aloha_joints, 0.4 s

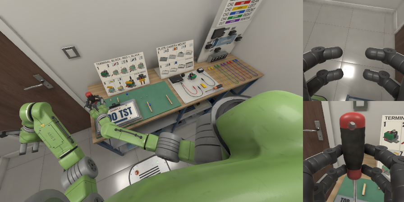R joints -49 -25 88 22 78 39 -6, 582 170 232, 96 26 -6, 26 -96 0, 25, tips 18 -20 146, 18 21 147, -18 18 146, -18 -16 146. L joints 18 -9 57 75 4 -135 -160, 435 500 216, -10 70 -71, 99 15 0, 30, tips 18 23 130, 18 -23 131, -18 -23 130, -18 23 130. Torso joints 785. Base. Camera 99 -26 760, 52 -22 -82, -39 -92 0
[0.320, -0.154, 0.995, 1.306, 0.071, -2.358, -2.789, 0.24, 0.018, 0.023, 0.130, 0.018, -0.023, 0.131, -0.018, -0.023, 0.130, -0.018, 0.023, 0.130, -0.861, -0.433, 1.528, 0.383, 1.367, 0.689, -0.099, 0.20, 0.018, -0.020, 0.146, 0.018, 0.021, 0.147, -0.018, 0.018, 0.146, -0.018, -0.016, 0.146, 0.785, 0.000, 0.000, 0.000]

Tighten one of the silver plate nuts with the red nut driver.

[0.321, -0.153, 0.994, 1.305, 0.070, -2.356, -2.791, 0.24, 0.018, 0.023, 0.130, 0.018, -0.023, 0.130, -0.018, -0.023, 0.130, -0.018, 0.023, 0.130, -0.578, -0.571, 1.516, 0.578, 1.496, -0.152, 0.152, 0.08, 0.018, 0.006, 0.134, 0.018, -0.019, 0.125, -0.017, -0.018, 0.125, -0.018, 0.019, 0.127, 0.785, 0.000, 0.000, 0.000]
